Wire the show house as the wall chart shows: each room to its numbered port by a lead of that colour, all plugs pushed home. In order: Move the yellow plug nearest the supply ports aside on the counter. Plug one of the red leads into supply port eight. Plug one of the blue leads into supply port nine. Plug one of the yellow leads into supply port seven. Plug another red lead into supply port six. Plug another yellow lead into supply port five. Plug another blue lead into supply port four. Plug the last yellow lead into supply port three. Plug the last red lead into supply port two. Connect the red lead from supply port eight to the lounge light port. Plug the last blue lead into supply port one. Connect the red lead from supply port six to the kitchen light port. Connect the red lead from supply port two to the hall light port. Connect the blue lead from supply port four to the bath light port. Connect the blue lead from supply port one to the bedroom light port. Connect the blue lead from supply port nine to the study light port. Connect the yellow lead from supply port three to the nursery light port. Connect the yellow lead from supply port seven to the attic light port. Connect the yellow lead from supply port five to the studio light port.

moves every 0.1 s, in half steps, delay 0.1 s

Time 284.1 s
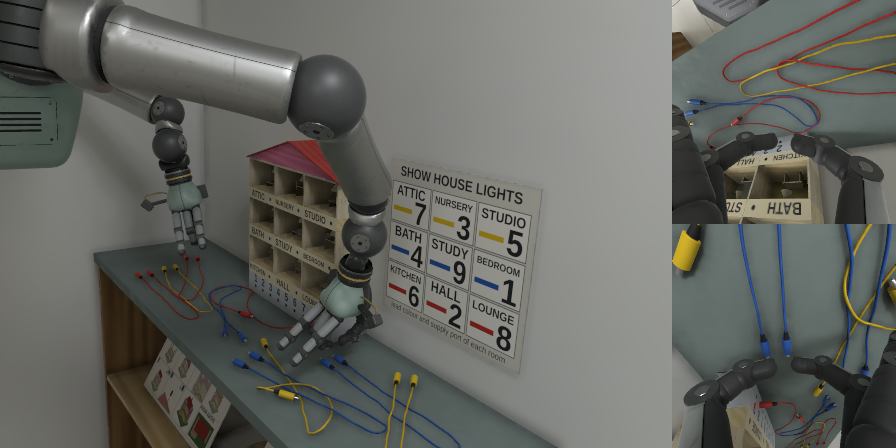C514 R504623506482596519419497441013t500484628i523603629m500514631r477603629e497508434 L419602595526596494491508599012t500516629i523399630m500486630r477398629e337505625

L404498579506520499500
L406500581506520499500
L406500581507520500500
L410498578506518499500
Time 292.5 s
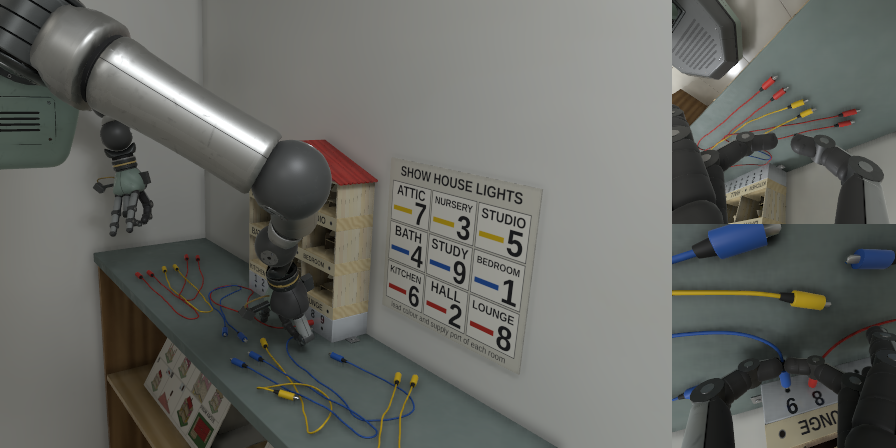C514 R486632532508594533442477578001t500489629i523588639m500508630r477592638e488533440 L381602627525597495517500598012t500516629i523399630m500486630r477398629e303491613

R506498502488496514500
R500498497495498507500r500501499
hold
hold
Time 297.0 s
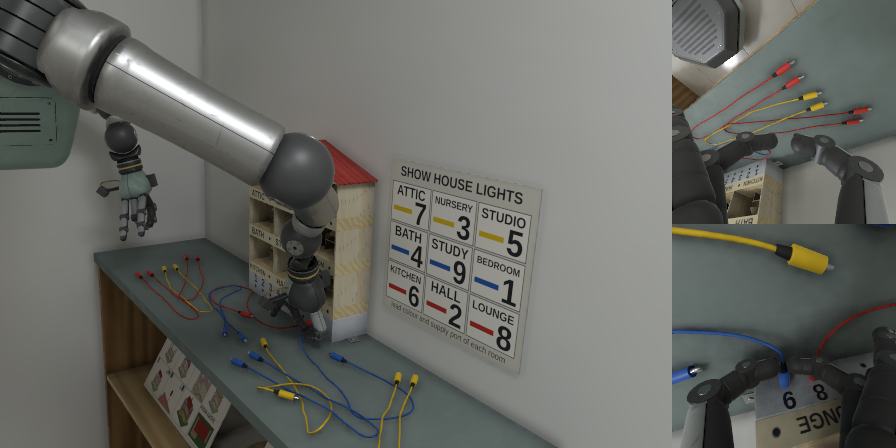C514 R490630535505595531440478577010t500485629i523597634m500513630r477598633e489532442 L391602616526597500499500600012t500516629i523399630m500486630r477398629e310495617

R485476487 L581500403500454500500
R485468487e507482490 L582498401498452499500e628550541
R488454486e511474488 L578498403497452500500
R492440480500496500500r500501500e514468480 L582498401499452502500
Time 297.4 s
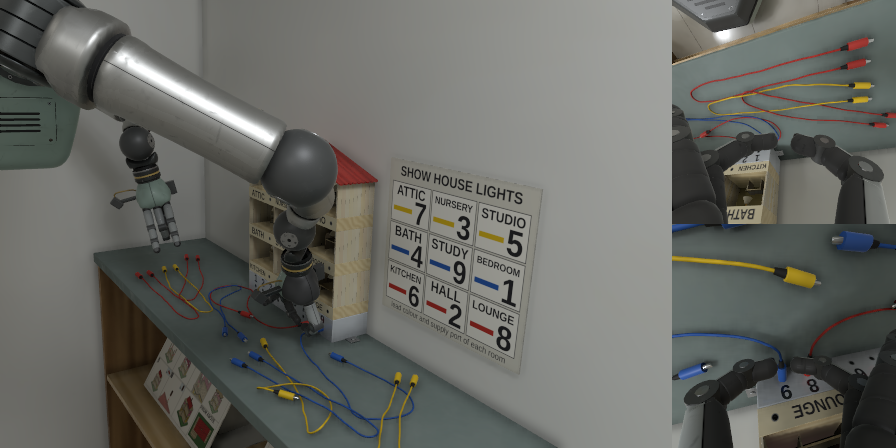C514 R487624533506595531440478577012t500484628i523602630m500514631r477602629e490529439 L409602595525597508464501593012t500516629i523399630m500486630r477398629e337506625

R502426460498490499500r500500501 L579500402499454502500
R508416437495484497500r500500501 L581498400500454500500e706540472
R512428413493476495500 L578496401500454500500e711506448
R517446397495470494500 L578496401500452500500e711472424
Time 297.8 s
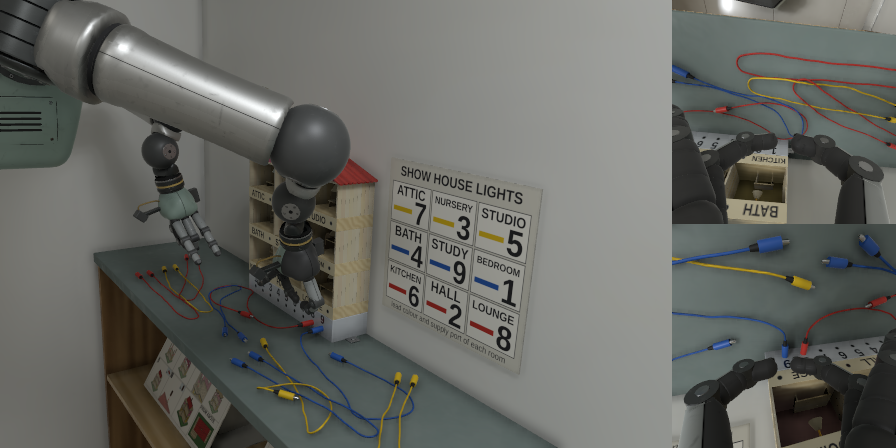C514 R488608523505595530433481571012t500484629i523601630m500514631r477603629e494519427 L427602575521597515435502576012t500516629i523399630m500486630r477398629e381513620

R518468385495468494500r500501499 L578498401500452500500e694446407
R520484379494466491500 L581500400499452502500e673434385
R518494378494466491500 L579508402499454502500e644440369
R516498381496466492500 L577518402500454500500e618450361
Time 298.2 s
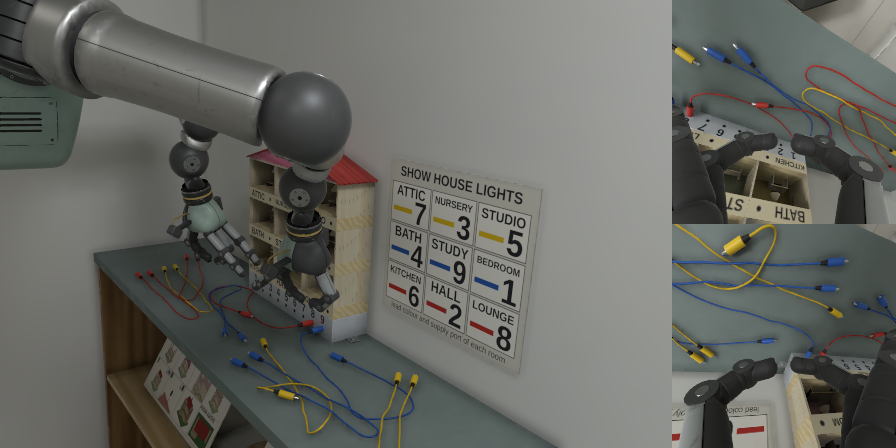C514 R493602497504596527416489553012t500484629i523601630m500514631r477601631e489511404 L445603554514597522412502548012t500516629i523399630m500486630r477398629e419501596

R517500382496466492500 L579538402498454499500e593486355
R518500385497468490500 L579558406498456499500e562540367
R514498397497470490500 L570570415498458499500e538566385
R511498415499474492500 L558568428500466497500e520574396
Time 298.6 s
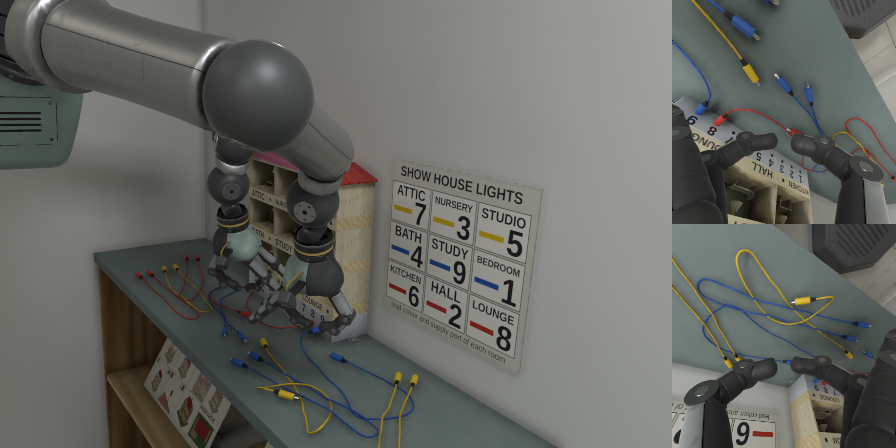C514 R497603471504596526405496531012t500484629i523601630m500514631r477601631e478504383 L463613533506596526401502515012t500516629i523399630m500486630r477398629e434505566

R507498439499480494500 L540554450500476497500e506560426
R505498462500488497500 L522534469498484499500
R502496484 L509516487
R500496497
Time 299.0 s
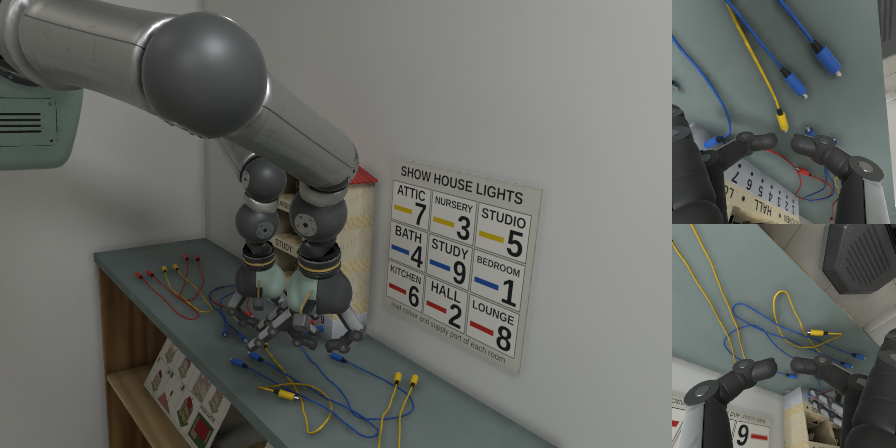C514 R499603459504596526402499518012t500484629i523601630m500514631r477601631e472502377 L472623523501596526400502497012t500516629i523399630m500486630r477398629e435514554

R497498500
L496498502500500497500
hold
R497498500
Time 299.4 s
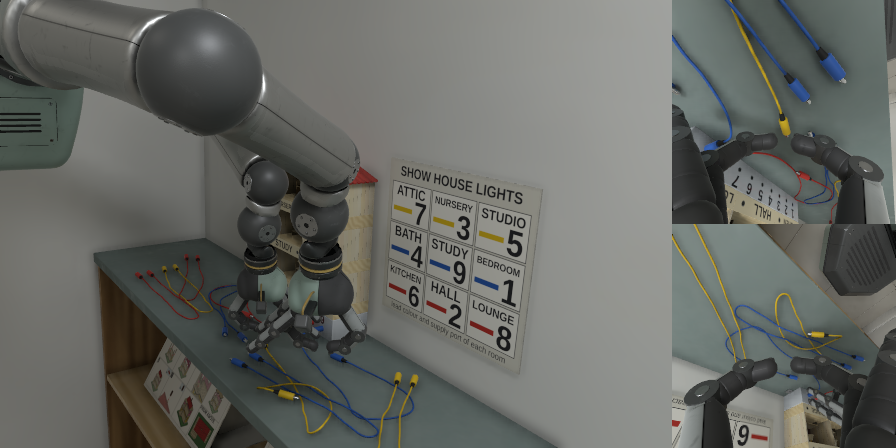C514 R499602459504596526402499518012t500484629i523601630m500514631r477601631e472502377 L472623523503597526400503498012t500516629i523399630m500486630r477398629e435514554

hold
hold
L498498503
R495496504 L497498505
hold
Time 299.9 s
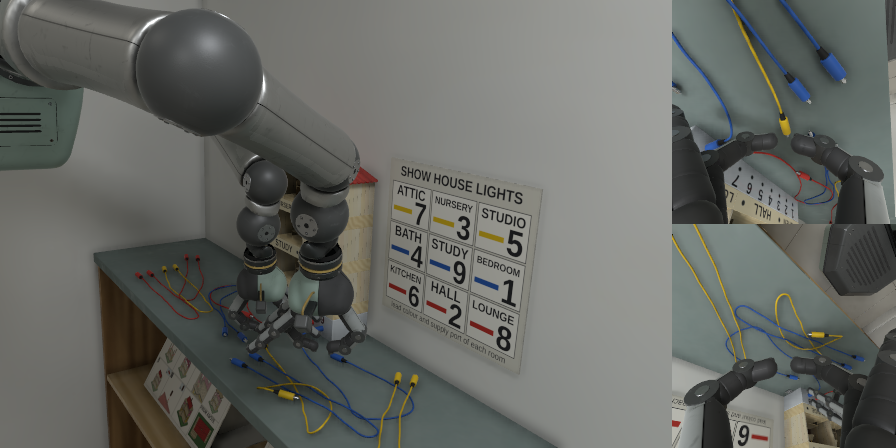C514 R499602459504596526402499518012t500484629i523601630m500514631r477601631e472502377 L472623523503597526400503498012t500516629i523399630m500486630r477398629e435514555

L496500502
hold
hold
L501502506500504500500
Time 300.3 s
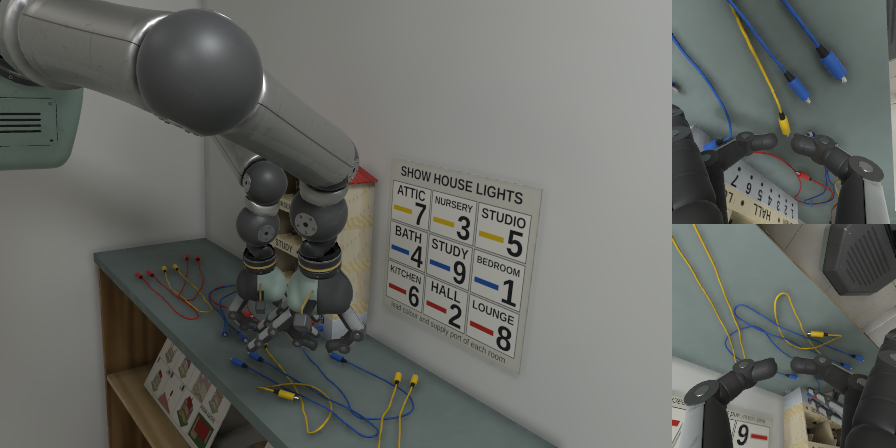C514 R499602459504596526402499518012t500484629i523601630m500514631r477601631e472502377 L472624524503597526400503498012t500516629i523399630m500486630r477398629e435515555

L503510510500506500500
L503522507500504500500
L500530503500504500500
L498534499e492532487
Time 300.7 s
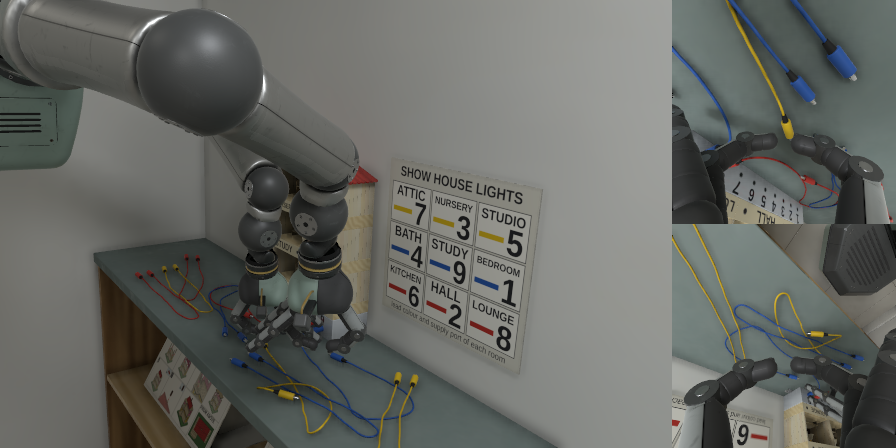C514 R499602459504596526402499518012t500484629i523601630m500514631r477601631e472502377 L473628525503596526400503501012t500516629i523399630m500486630r477398629e435517554

L496536499e488542489
L497528500
L497518500
L497508500
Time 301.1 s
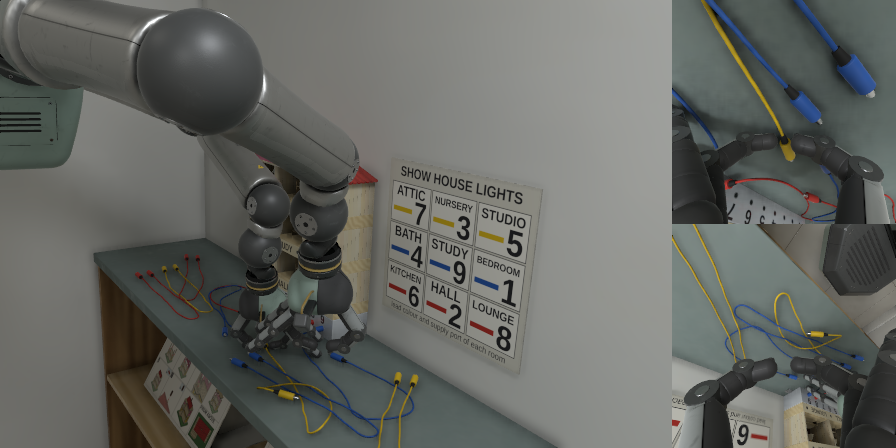C514 R499602459504596526402499518012t500484629i523601630m500514631r477601631e472501377 L473634525504596526400503502011t500516628i523398630m500486630r477398629e433523552

Li500501501
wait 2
L498500499t500501502i500501501m500500501
L497498498
L497500498
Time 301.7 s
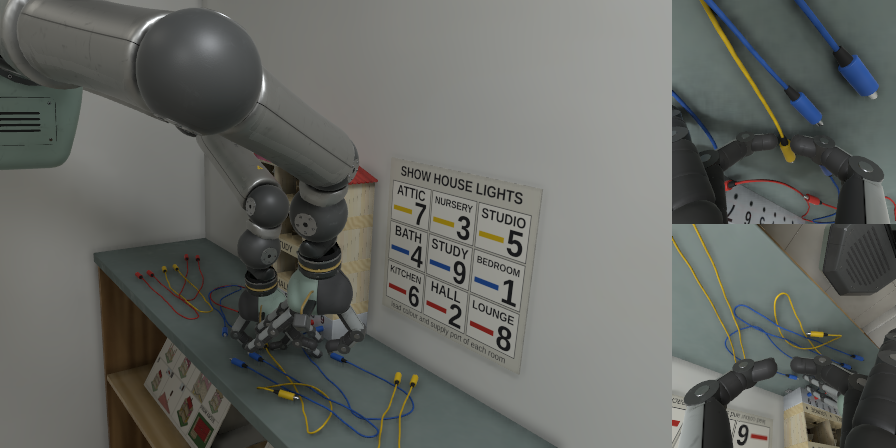C514 R499602459504596526402499518012t500484629i523601630m500514631r477601631e472502377 L473634525504596526400504502011t500516628i523398630m500486631r477398629e433523553

L496504499i500501500
R497498500
Lt500499501i500499499m500502500
Lt500496501m500505500
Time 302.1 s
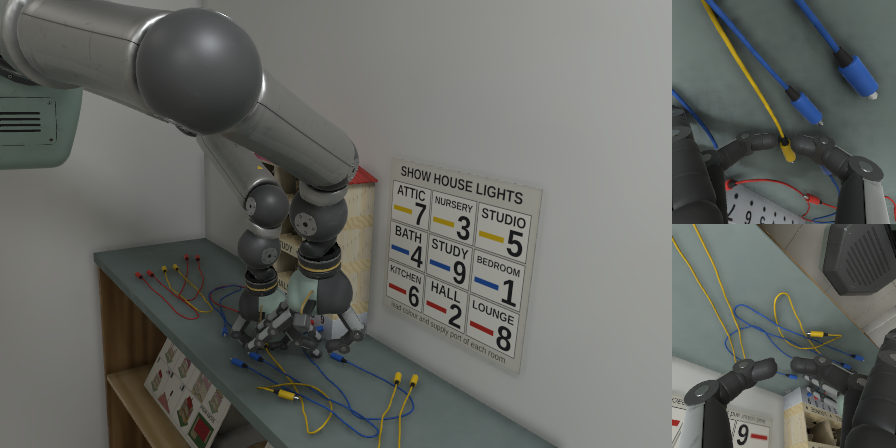C514 R499602459504596526402499518012t500484629i523601630m500514631r477601631e472501377 L473634525504596526400504502011t500516628i523399630m500486631r477398629e433523553

Lm500505500
Lt500496501m500505500
Lt500501501m500501500
Lt500500499i500501500m500503498r500501501
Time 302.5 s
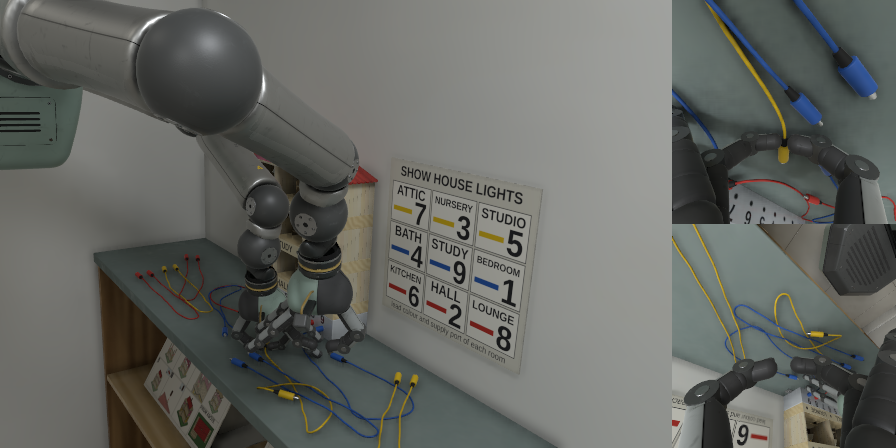C514 R499602459504596526402499518012t500484629i523601630m500514631r477601631e472502377 L473634525504596526400504502003t500512629i523398630m500491631r477398629e433523553

Lt500499499i500504503m500504497r500505504
L496498499i500507505r500506505
L496494499t500498499i500508506r500506505
L494486501t500497499i500507506m500503499r500506505
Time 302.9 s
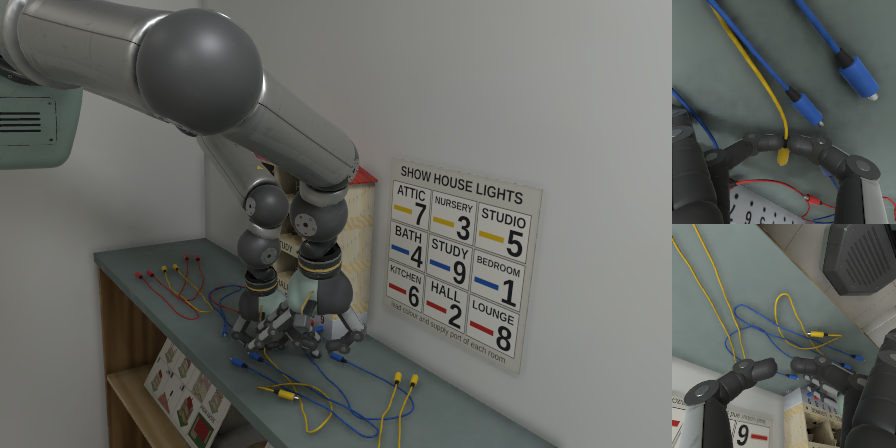C514 R499602459504596526402499518012t500484629i523601630m500514631r477601631e472502377 L473634525505597526400504502002t500513628i523401633m500492629r477402633e433523553

L494478501r500507505
L496480502i500503502r500507504
L498486503t500498500m500502500r500507504
L497492500t500499500i500498499
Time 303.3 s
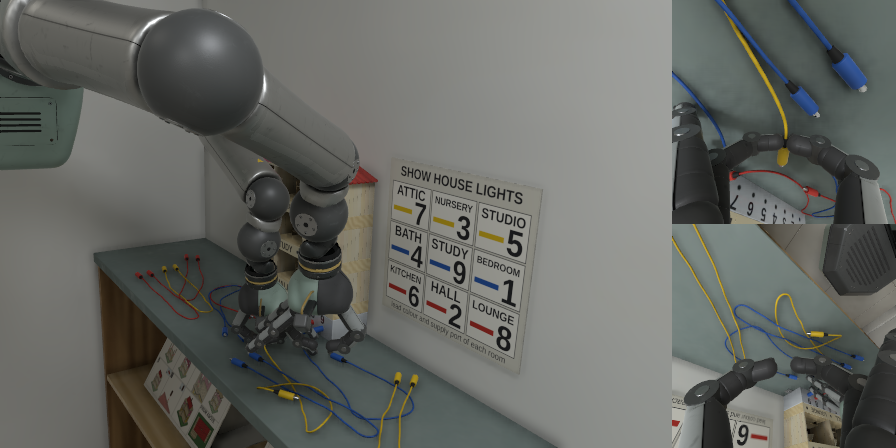C514 R499602459504596526402499518012t500484629i523601630m500514631r477601631e472501377 L473631525504596526400503502002t500512628i523408638m500492630r477411639e433521554

Li500499499r500500501
Lt500498499i500499499m500503499r500498499
Li500498498
hold
